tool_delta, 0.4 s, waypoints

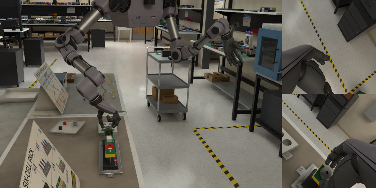R -147 561 1346, -1 100 -1, 94 1 35, 36, tips 15 21 124, 23 72 126, 5 73 125, -11 40 66, -27 37 59. L 590 284 1730, 53 58 -61, -13 -66 -74, 96, tips 15 12 123, 26 -105 124, 5 -106 125, -16 -106 122, -40 -102 103. Base. Camera 672, 1 29 96, 100 -2 0

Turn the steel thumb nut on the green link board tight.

R499500504498501395501t500500500i500500500m500500500r500500500l500500500 L500500500500500500500t500500500 B500500500
